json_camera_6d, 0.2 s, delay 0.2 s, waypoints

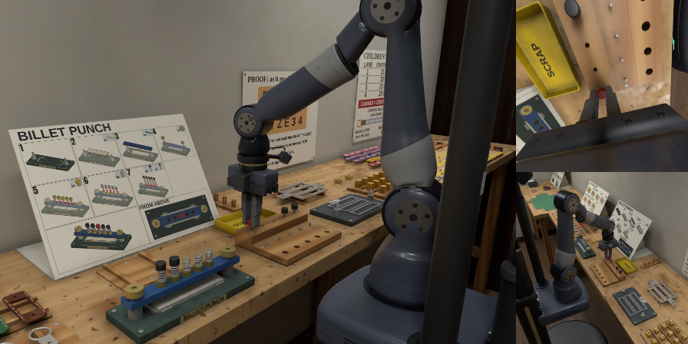R -15 108 969, -3 97 25, 74 19 -64, 15. Base. Camera 413, 3 -97 -26
{"arm": {"position": [-0.015, 0.108, 0.969], "rotation": [0.668, -0.167, 0.725, 0.744, 0.190, -0.641], "gripper": 0.015}, "base": [0.000, 0.000, 0.000]}

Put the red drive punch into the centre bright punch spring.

{"arm": {"position": [-0.014, 0.079, 0.961], "rotation": [0.673, -0.164, 0.721, 0.739, 0.189, -0.647], "gripper": 0.000}, "base": [0.000, 0.000, 0.000]}
